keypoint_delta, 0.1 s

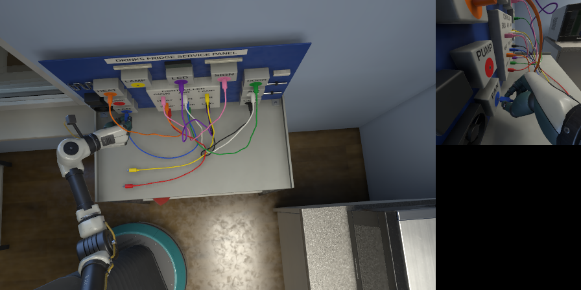R -319 1179 302, 16 72 67, 98 -16 -6, 0, tips 15 36 124, 16 58 125, 6 45 63, -10 43 56, -22 41 51. Base. Camera 1270, 0 98 18, 100 0 0

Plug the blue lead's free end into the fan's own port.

R500500501504500500495502500t503518494i503481493m500500500r500500500l501499500 B500500500
